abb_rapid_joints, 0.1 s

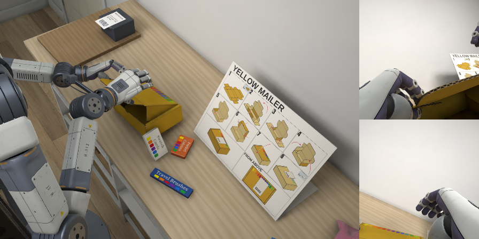R joints -6 27 -37 134 -23 -51 58, 446 -66 1100, 52 33 -79, 84 -1 55, 62, tips -14 5 118, 21 82 126, 4 82 125, -13 83 122, -27 85 109. L joints -6 29 -32 98 24 12 33, 484 77 985, 49 -72 -50, -76 -7 -64, 0, tips 4 -39 122, 23 -51 123, 8 -55 125, -12 -58 122, -27 -52 110. Torso joints 900. Base. Camera 73 -798 1907, 38 51 -77, 80 -60 0
T_ROB_R: MoveAbsJ [-5.7,26.9,-36.6,134.3,-22.9,-50.6,57.8], vmax, fine, tool0;
T_ROB_R: g_MoveTo 62.0;
T_ROB_R: Set_thumb [-13.9,4.9,118.3];
T_ROB_R: Set_index [20.7,81.8,125.5];
T_ROB_R: Set_middle [3.7,82.2,125.2];
T_ROB_R: Set_ring [-12.6,82.8,121.7];
T_ROB_R: Set_little [-27.5,85.3,109.4];
T_ROB_L: MoveAbsJ [-6.2,28.7,-32.0,97.7,24.1,12.2,32.5], vmax, fine, tool0;
T_ROB_L: g_MoveTo 0.0;
T_ROB_L: Set_thumb [3.8,-39.4,121.9];
T_ROB_L: Set_index [23.2,-50.7,122.9];
T_ROB_L: Set_middle [8.1,-55.3,124.7];
T_ROB_L: Set_ring [-11.8,-58.0,121.9];
T_ROB_L: Set_little [-27.3,-52.3,109.5];
Set_torso [899.7];
Set_base [0.0,0.0,0.0];

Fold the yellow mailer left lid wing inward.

T_ROB_R: MoveAbsJ [-5.6,14.3,-43.6,127.9,-35.0,-51.2,58.4], vmax, fine, tool0;
T_ROB_R: g_MoveTo 52.9;
T_ROB_R: Set_thumb [20.7,14.1,124.2];
T_ROB_R: Set_index [20.8,81.2,125.1];
T_ROB_R: Set_middle [3.8,82.3,125.2];
T_ROB_R: Set_ring [-12.6,82.6,121.7];
T_ROB_L: MoveAbsJ [-6.0,28.0,-33.0,97.8,24.0,11.7,32.6], vmax, fine, tool0;
T_ROB_L: Set_thumb [20.3,-76.2,102.0];
T_ROB_L: Set_index [19.2,-36.1,115.1];
T_ROB_L: Set_middle [5.0,-43.7,119.5];
T_ROB_L: Set_ring [-11.4,-52.0,119.4];
T_ROB_L: Set_little [-27.1,-52.8,109.5];
Set_base [0.0,0.1,0.0];
